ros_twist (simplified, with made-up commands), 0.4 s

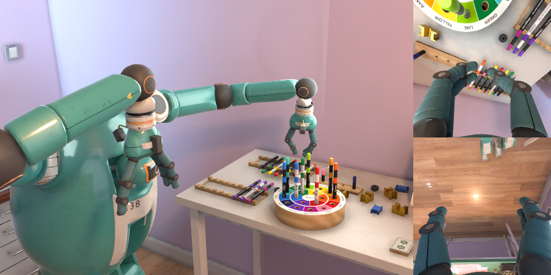R 302 -189 334, 0 -1 -100, 18 98 -1, 126, tips 0 -75 146, 12 74 147, -12 74 147. L 402 605 154, -9 12 -99, -98 -21 7, 16, tips 0 17 146, 12 -16 146, -12 -16 146. Base. Camera 829 -924 764, -44 84 -33, 89 45 -5

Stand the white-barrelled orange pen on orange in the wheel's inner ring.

right_twist: {linear: {x: 0.000, y: 0.000, z: 0.000}, angular: {x: 0.00, y: 0.00, z: 0.00}}
right_gripper: {position: 0.126}
right_thumb: {thumb_x: 0.000, thumb_y: 0.000, thumb_z: 0.000}
right_index: {index_x: 0.000, index_y: 0.000, index_z: 0.000}
right_middle: {middle_x: 0.000, middle_y: 0.000, middle_z: 0.000}
left_twist: {linear: {x: -0.035, y: 0.101, z: -0.189}, angular: {x: 0.06, y: 0.64, z: -0.83}}
left_gripper: {position: 0.016}
left_thumb: {thumb_x: 0.000, thumb_y: 0.000, thumb_z: 0.000}
left_index: {index_x: 0.000, index_y: 0.000, index_z: 0.000}
left_middle: {middle_x: 0.000, middle_y: 0.000, middle_z: 0.000}
cmd_vel: {linear: {x: 0.000, y: 0.000}, angular: {z: 0.000}}
